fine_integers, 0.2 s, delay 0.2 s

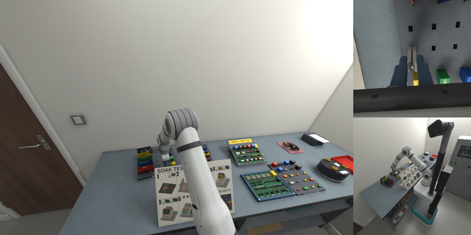R 596 132 83, 0 0 -100, 99 14 0, 15. Base. Camera 13 136 791, 86 -13 -49, -15 -99 0
59613,13176,8324,-20605,-23684,-22,1490,0,0,0

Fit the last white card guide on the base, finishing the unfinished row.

59651,13182,8887,-20604,-23685,-20,0,0,0,-1
